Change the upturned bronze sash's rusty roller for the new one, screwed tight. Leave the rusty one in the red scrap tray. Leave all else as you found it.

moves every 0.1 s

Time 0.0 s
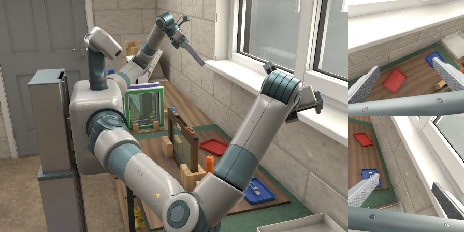C521 R584588476539553576591463479128e508616399 L532584641565568466484469406128e450600708

R499499500 L499499500
R499498500 L499498500
R499494500e501496501 L499494500e501496500
R499489500e501490501 L499489500e500490500
R498482500e501484501 L498483500e500484500
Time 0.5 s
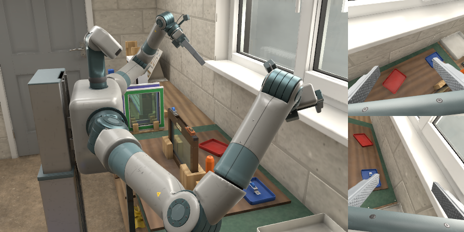C521 R584586476539553576591463479128e508614399 L533583641564568466484469406128e450598708

R498478500e501479501 L498478500e500479500
R498472500e502475502 L498472500e502475499
R499468500e505473503 L499468500e504472499
R499468500e505473503 L499468500e504472499
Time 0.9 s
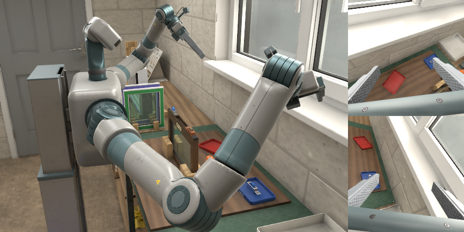C521 R584577476539553576591463479128e508606399 L532574641565568466484469406128e451589708

R499471500e503474502 L499471500e503474499
R499475501e502477501 L499476500e502478500
R498477500e501478501 L498478500e501479500
R498476500e501476501 L498476500e501477500
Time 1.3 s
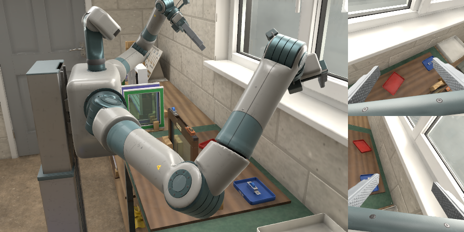C521 R584568476539553576591463479128e509597400 L532564641564568466484469406128e451580707

R499473500e501474501 L499472500e501474500
R499472500e501473501 L499472500e501474500
R499472500e501473501 L499473500e501474500
R498471500e502473501 L498472500e501473500
